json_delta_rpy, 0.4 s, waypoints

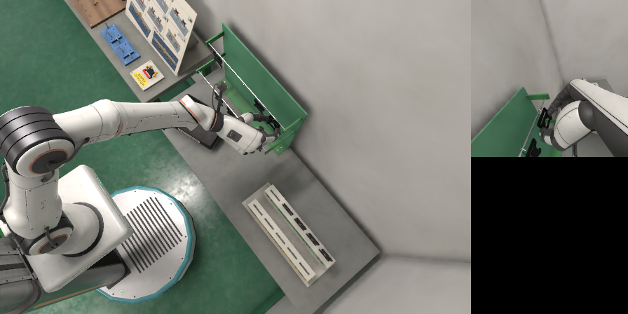R 765 -117 272, 80 -4 -60, -3 -100 2, 18, tips 21 39 177, 22 94 178, 9 62 94, -14 59 84, -31 58 76. Base. Camera 434 -340 1186, 18 22 -96, 79 -61 0

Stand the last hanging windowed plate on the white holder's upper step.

{"arm": {"position": {"x": -13.7, "y": 0.6, "z": 8.7}, "rotation": {"roll": -0.1, "pitch": 16.8, "yaw": 0.1}, "grip": 0.02, "thumb": {"thumb_x": 1.0, "thumb_y": 5.0, "thumb_z": -1.1}, "index": {"index_x": 0.5, "index_y": -4.4, "index_z": -1.4}, "middle": {"middle_x": -0.1, "middle_y": 0.0, "middle_z": -0.1}, "ring": {"ring_x": -0.3, "ring_y": 0.3, "ring_z": -0.3}, "little": {"little_x": 1.0, "little_y": -0.2, "little_z": 0.7}}}
